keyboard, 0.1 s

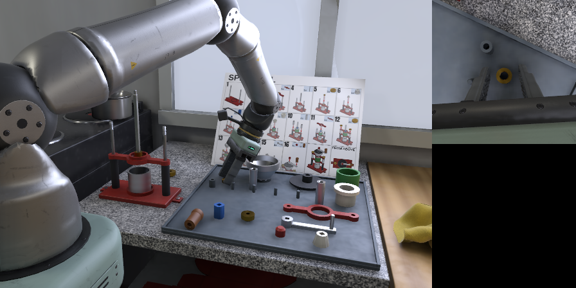R 31 389 940, -45 89 -10, -23 -1 97, 42. Camera 414, 0 30 95, 100 -1 0

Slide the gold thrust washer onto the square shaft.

> x40
